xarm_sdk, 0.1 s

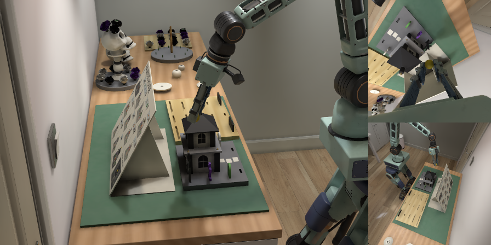R 514 24 256, 33 -15 -93, 43 90 1, 25. Base. Camera 639 1455 918, -6 -90 -43, -100 8 -4
arm.set_servo_cartesian([514.2, 24.1, 255.6, 179.6, 21.3, 154.5])
arm.set_gripper_position(155)
base.move(0.0, 0.0, 0.0)

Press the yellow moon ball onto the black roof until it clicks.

arm.set_servo_cartesian([499.9, -23.4, 270.6, 180.0, 21.2, 153.1])
arm.set_gripper_position(0)
